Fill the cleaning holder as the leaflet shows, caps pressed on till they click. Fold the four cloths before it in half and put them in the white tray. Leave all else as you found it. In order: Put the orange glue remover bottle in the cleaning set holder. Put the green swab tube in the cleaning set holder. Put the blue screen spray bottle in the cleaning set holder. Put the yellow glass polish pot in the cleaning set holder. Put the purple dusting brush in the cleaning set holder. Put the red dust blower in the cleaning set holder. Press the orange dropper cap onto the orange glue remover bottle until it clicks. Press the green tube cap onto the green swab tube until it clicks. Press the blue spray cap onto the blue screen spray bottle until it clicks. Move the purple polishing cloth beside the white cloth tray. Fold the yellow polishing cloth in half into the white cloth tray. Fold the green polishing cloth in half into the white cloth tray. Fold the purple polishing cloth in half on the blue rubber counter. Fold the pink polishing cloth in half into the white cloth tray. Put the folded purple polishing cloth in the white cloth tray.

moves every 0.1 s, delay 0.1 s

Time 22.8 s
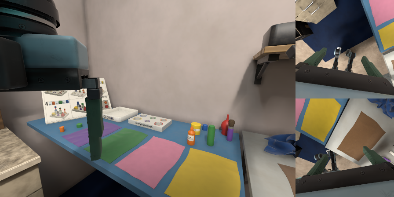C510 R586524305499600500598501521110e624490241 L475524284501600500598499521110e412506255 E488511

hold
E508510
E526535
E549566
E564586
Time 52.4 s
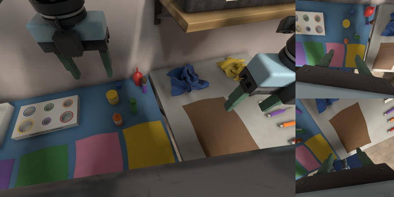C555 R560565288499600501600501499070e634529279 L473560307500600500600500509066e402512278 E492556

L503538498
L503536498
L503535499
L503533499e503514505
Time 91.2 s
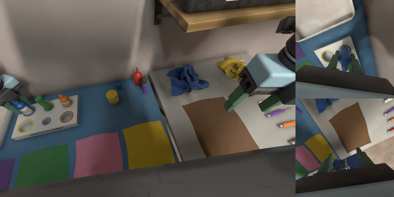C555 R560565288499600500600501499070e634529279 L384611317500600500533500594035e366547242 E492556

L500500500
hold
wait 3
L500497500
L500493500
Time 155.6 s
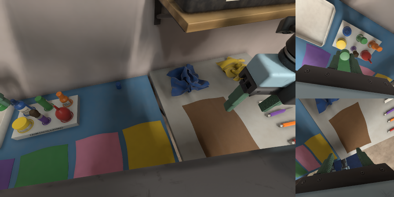C555 R560565288499600501600501499070e634529279 L392586304500600499588501547029e364534235 E492556

L516506529501507500500
L510508518501504500500
L505510510
L503513505
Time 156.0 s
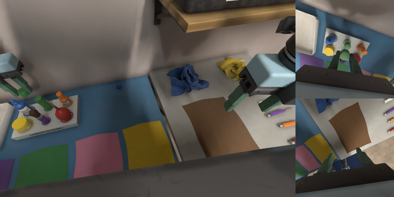C555 R560565288499600500600501499070e634529279 L401589319500600499594500534029e369534249 E492556

L502516503
L501516502
L500513501
L500509500
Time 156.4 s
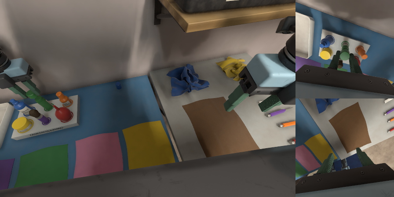C555 R560565288499600500600501499070e634529279 L402595321500600500594500534029e370536251 E492556

L500506500e500498500
L500503500
hold
hold
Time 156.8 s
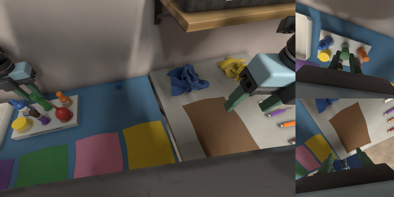C555 R560565288499600500600501499070e634529279 L402598321500600500594500534029e370536251 E492556

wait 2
L500501500
hold
L501502500
L501503501
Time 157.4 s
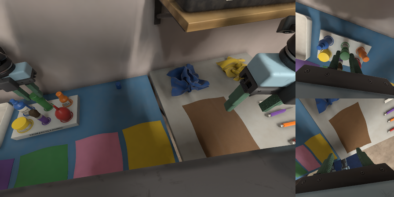C555 R560564288499600500600501499070e634529279 L402598321500600500594500534029e370536251 E492556

L500504500
L499504500
L500505500
L500507500
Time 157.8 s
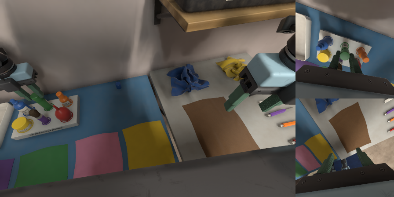C555 R560565288499600501600501499070e634529279 L402599321500600500594500534029e370537251 E492556

hold
L499507499
hold
L500507499
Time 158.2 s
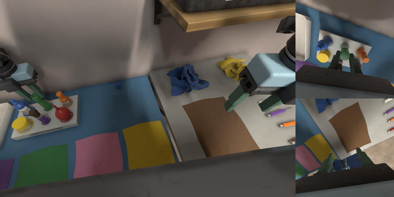C555 R560565288499600500600501499070e634529279 L402599321500600500594500534029e370537251 E492556

hold
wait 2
L499505499
L499504499
L500502499
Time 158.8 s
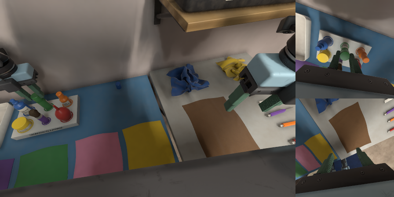C555 R560565288499600500600501499070e634529279 L402599321500600500594500534029e370537251 E492556

L500500499
L500499500
L500499500
L500499499
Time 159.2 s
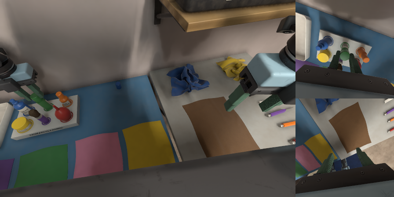C555 R560564288499600500600501499070e634529279 L402599321500600500594500534029e370537251 E492556

hold
hold
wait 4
L500501500
L500502500
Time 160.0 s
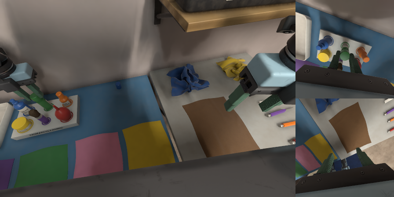C555 R560564288499600500600501499070e634529279 L402599321500600500594500534029e370537251 E492556

L500502500
L500502500
L500503500
hold
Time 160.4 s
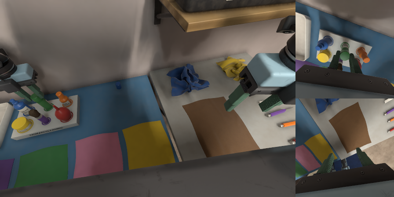C555 R560564288499600500600501499070e634529279 L402600321500600500594500534029e370537251 E492556

L500502500
hold
L500501500
hold
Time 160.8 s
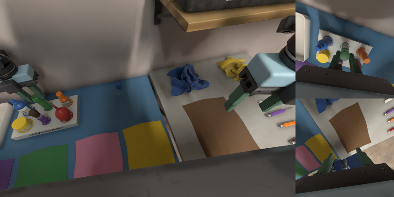C555 R560564288499600500600501499070e634529279 L402601321500600500594500534029e370537251 E492556

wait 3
L500501500
L500502500
L500502500
L500503499
L500505499
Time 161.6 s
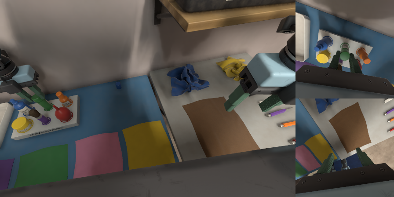C555 R560564288499600500600501499070e634529279 L402601321500600500594500534029e370537251 E492556

L499506499
L499507499
L499508499
L499508499
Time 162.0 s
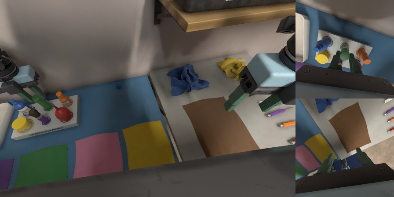C555 R560565288499600501600501499070e634529279 L402602321500600501594500534029e370538251 E492556

hold
L499509498
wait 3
L499508499
L499507498
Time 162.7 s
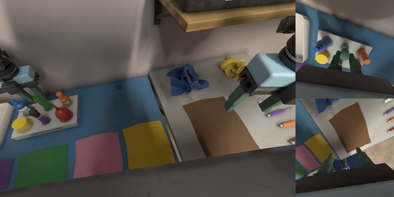C555 R560565288499600500600501499070e634529279 L402602321500600501594499534029e370538251 E492556

L499506498
L499504498
L499502499
L499500499
L499498499
L500497500
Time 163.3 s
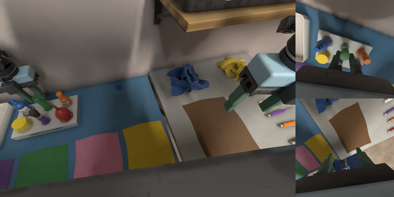C555 R560564288499600500600501499070e634529279 L402601321500600500594500534029e370538251 E492556

L500497499
L500498499
hold
L500499500
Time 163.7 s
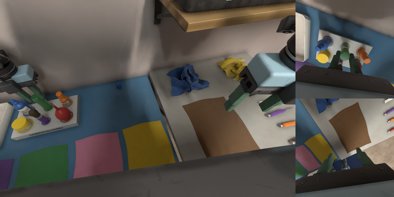C555 R560564288499600500600501499070e634529279 L402601321500600500594500534029e370538250 E492556

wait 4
L500501499
L500502499
L500503500
L500503500
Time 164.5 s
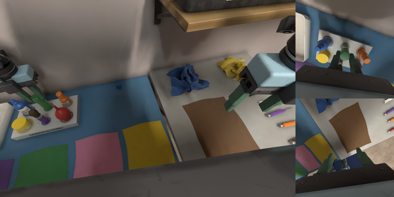C555 R560564288499600500600501499070e634529279 L402601321500600500594500534029e370538251 E492556

L500503500
hold
L500501499
hold
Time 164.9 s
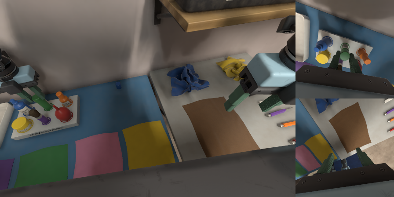C555 R560564288499600500600501499070e634529279 L402602321500600500594500534029e370538251 E492556

hold
hold
L500501500499500500517
hold
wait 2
